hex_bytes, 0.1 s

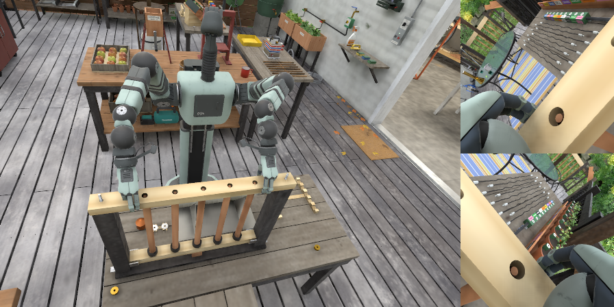R -205 685 472, -1 100 -1, 27 0 -96, 56, tips 13 4 104, 20 72 105, 6 72 105, -8 36 47. L 221 685 588, 0 100 0, -26 0 97, 56, tips 13 -4 105, 20 -73 105, 5 -73 105, -8 -36 47. Base. Camera 1814, 10 68 73, 99 -15 0

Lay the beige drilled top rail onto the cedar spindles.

8097FA7F48008008005058008008007FF8127FE80880C8008008008008078067DA8138118005068008008007FE7EE7FE800800800800800800800800800
